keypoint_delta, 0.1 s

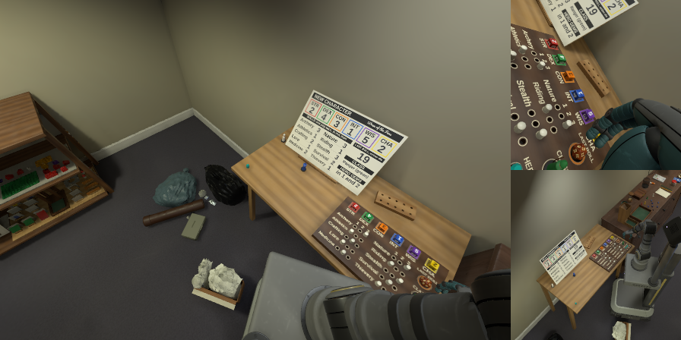R 477 589 28, 2 100 1, 40 -2 92, 40, tips 13 13 105, 20 65 106, 6 66 106. Base. Camera 1482, 0 79 61, 100 0 0

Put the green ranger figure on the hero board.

R480477484497499496500499504t500500500i500501500m500500500 B500500500
